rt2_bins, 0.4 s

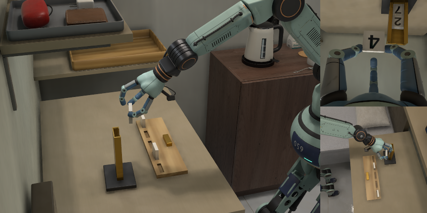R 697 -172 1064, 63 -31 -71, 63 74 24, 41, tips 0 -35 146, 28 18 146, -14 9 142. Camera 1110 960 1729, -37 -79 -49, -90 43 -1

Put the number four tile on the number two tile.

0 176 160 150 152 129 142 213 128 126 129 131 128 129 126 130 129
